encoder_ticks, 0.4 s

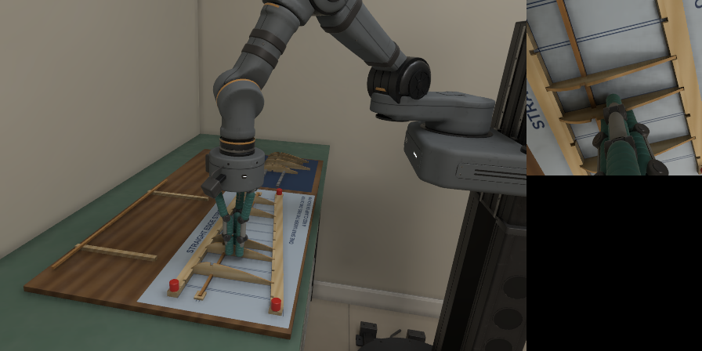R joints -18 -23 48 101 -9 35 92, 502 304 833, 0 0 -100, -87 -50 0, 8. Torso joints 769. Base. Camera 331 941 1224, 18 -92 -34, -98 -20 4
1840,1789,2600,3197,1944,2450,3099,8,769,0,0,2048

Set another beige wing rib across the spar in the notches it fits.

1839,1788,2600,3199,1944,2447,3101,19,769,0,0,2048
